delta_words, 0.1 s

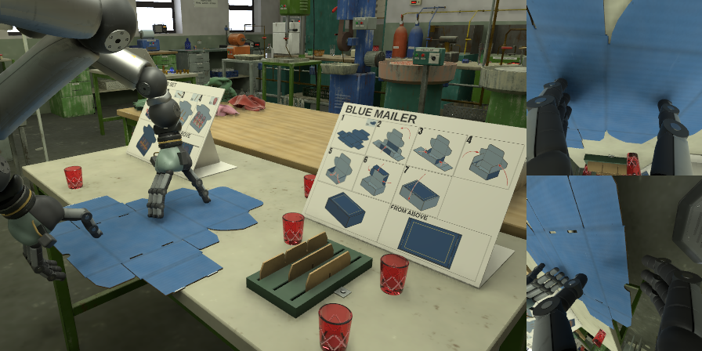R -374 409 723, 30 84 45, -66 52 -53, 80, tips 0 -50 145, 23 48 146, 0 48 147, -23 48 147. L -209 419 968, 15 96 -22, 73 4 69, 126, tips 0 76 145, 23 -74 146, 0 -74 147, -23 -74 146. Base. Camera 1220, 0 33 94, 100 1 0

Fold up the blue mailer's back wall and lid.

R right 11 down 13 away 8 tipright 1 close 1t500501500i500500500m500500500r500501500 L left 1 down 4 tipaway 0t500499500i500501500m500500501r500500500
